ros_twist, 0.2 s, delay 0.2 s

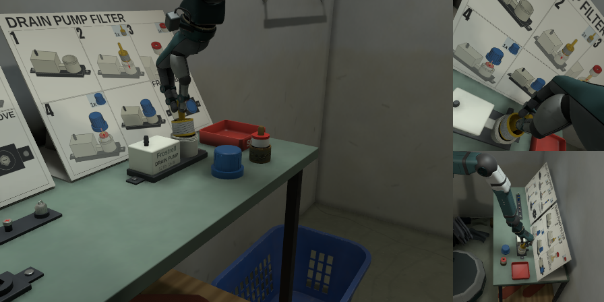R 607 0 926, -15 -1 -99, 99 -1 -15, 3, tips 16 36 125, 21 53 125, 4 55 126. Base. Camera -42 487 1122, 68 -65 -33, -68 -73 2

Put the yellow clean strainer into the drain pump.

twist: {linear: {x: -0.025, y: -0.002, z: -0.043}, angular: {x: -0.01, y: -0.43, z: 0.00}}
gripper: {position: 0.000}
thumb: {thumb_x: 0.000, thumb_y: 0.000, thumb_z: 0.000}
index: {index_x: 0.000, index_y: 0.000, index_z: 0.000}
middle: {middle_x: 0.000, middle_y: 0.000, middle_z: 0.000}
cmd_vel: {linear: {x: 0.000, y: 0.000}, angular: {z: 0.00}}
